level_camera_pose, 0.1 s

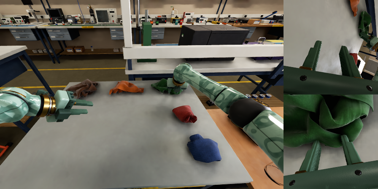R 208 444 559, 4 91 42, 100 0 -9, 40. L -232 336 313, 53 64 55, 62 -74 26, 36. Base. Head -3 40. Camera 1272, 0 64 76, 100 0 0
R552611390504591542600500491040 L442584328553564555562426526036 B500500500 E500500

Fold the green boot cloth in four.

R552612390504591542600500491040
